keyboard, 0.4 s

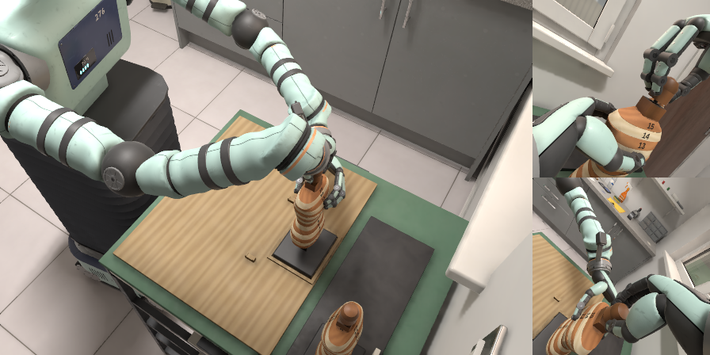R 82 678 486, 0 100 0, 61 0 79, 18, tips 12 24 104, 20 55 105, 5 54 105. L 86 760 491, -48 21 -85, -87 0 49, 48, tips 14 -8 104, 20 -68 106, 6 -69 106. Base. Camera 983, 0 82 57, 100 1 0

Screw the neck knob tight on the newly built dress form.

R> a1 e38 x15 thumb 0 -1 0 L> x16 thumb 0 -7 -1 index 0 4 0 middle 0 3 0
